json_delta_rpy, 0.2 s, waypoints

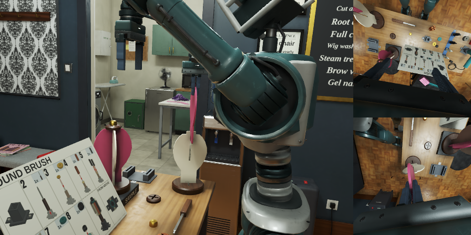R 285 -297 1224, 0 -2 -100, 94 34 -1, 6. L 414 40 1320, 0 0 -100, 0 100 0, 110. Base. Camera 59 831 1333, 25 -95 -18, -96 -26 5

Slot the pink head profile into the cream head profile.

{"right": {"position": {"x": -1.0, "y": -0.1, "z": -35.6}, "rotation": {"roll": 0.3, "pitch": 0.3, "yaw": 0.0}, "grip": 0.00}, "left": {"position": {"x": 0.5, "y": -0.5, "z": -0.2}}, "base": {"forward": -0.2, "left": -0.1, "turn_left": 0.0}}
